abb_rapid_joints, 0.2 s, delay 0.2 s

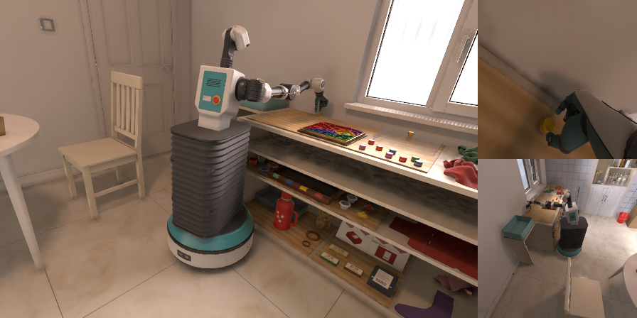R joints 94 13 23 -1 -65 4, 789 -395 856, 1 -1 -100, 96 -27 2, 24, tips 15 20 124, 15 74 125, 6 43 74, -10 41 66, -21 39 59. Torso joints 158. Base. Camera -1127 -733 1215, 82 41 -40, 48 -88 7
MoveAbsJ [94.3,12.5,22.8,-0.9,-65.4,4.2], vmax, fine, tool0;
g_MoveTo 23.9;
Set_thumb [15.1,19.9,124.1];
Set_index [15.4,74.1,125.1];
Set_middle [6.5,43.5,74.4];
Set_ring [-9.9,40.6,65.8];
Set_little [-21.4,39.1,59.4];
Set_torso [157.8];
Set_base [0.0,0.0,0.0];

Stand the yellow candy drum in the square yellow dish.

MoveAbsJ [93.0,12.4,21.8,-0.8,-63.2,4.5], vmax, fine, tool0;
g_MoveTo 24.3;
Set_thumb [15.2,19.5,124.2];
Set_index [15.4,74.3,125.1];
Set_middle [6.5,43.5,74.6];
Set_little [-21.1,39.1,59.0];
Set_base [0.0,0.1,0.0];
